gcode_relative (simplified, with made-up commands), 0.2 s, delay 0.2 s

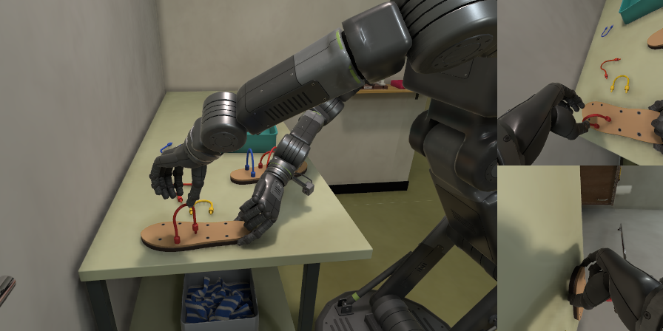R 527 63 12, 77 0 -64, 0 100 0, 37, tips 15 13 124, 15 84 126, 6 46 63, -10 43 56, -22 42 51. L 643 82 122, 14 -5 -99, -58 80 -13, 27, tips 15 -26 124, 21 -68 126, 4 -68 125, -13 -68 122, -28 -70 109. Base. Camera 607 661 454, -15 -89 -42, -99 16 1

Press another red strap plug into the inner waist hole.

T1 G91 G1 X0.0 Y0.0 Z0.0 A0.0 B0.0 C0.0 S22.2
T1 M100 (thumb) -2.3 -0.2 -0.2
T2 G91 G1 X-3.4 Y-1.5 Z-22.4 A-0.5 B1.3 C-2.5 S27.7
